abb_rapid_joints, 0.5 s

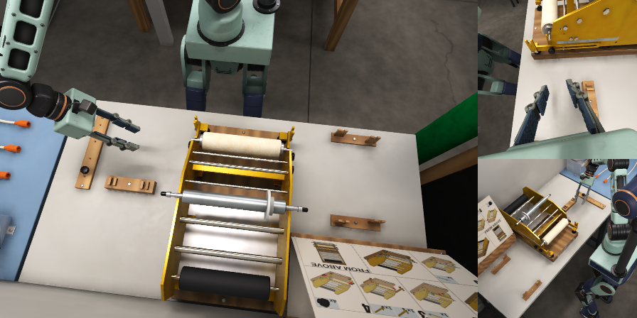R joints 49 39 10 91 18 76 30, 420 -206 152, -5 55 -83, 98 19 7, 45. Torso joints 397. Base. Camera 703 114 871, -33 -2 -94, -10 99 1
MoveAbsJ [49.1,38.7,10.2,91.5,17.5,75.6,29.9], vmax, fine, tool0;
g_MoveTo 45.3;
Set_torso [396.7];
Set_base [0.0,0.0,0.0];

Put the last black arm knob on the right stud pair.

MoveAbsJ [49.4,35.8,12.5,92.1,3.8,64.0,3.5], vmax, fine, tool0;
